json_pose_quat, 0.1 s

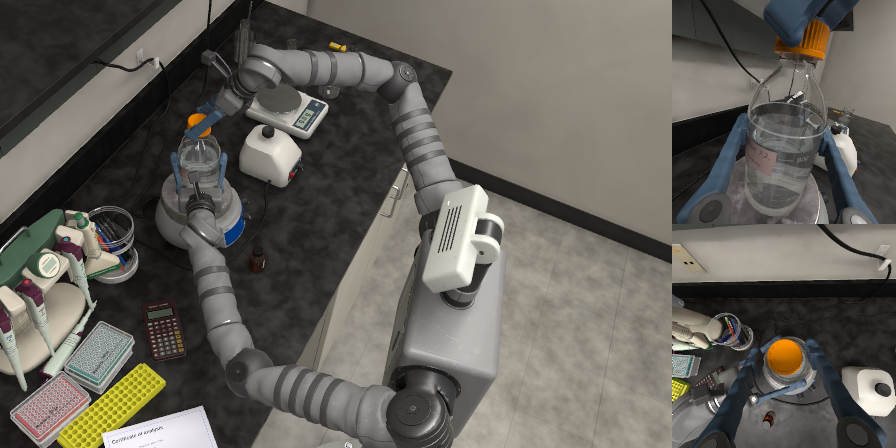R 659 -336 339, 57 0 -82, 1 -100 1, 67. L 658 -337 216, 36 -93 -5, -93 -36 0, 104. Camera 234 866 1478, 3 -66 -75, -97 -22 15
{"right": {"position": [0.659, -0.336, 0.339], "rotation": [0.002, 0.954, 0.006, 0.300], "gripper": 0.067}, "left": {"position": [0.658, -0.337, 0.216], "rotation": [0.389, 0.596, -0.412, 0.569], "gripper": 0.104}}

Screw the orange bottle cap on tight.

{"right": {"position": [0.659, -0.336, 0.340], "rotation": [-0.069, 0.926, 0.224, 0.295]}, "left": {"rotation": [0.390, 0.596, -0.410, 0.570], "gripper": 0.085}}
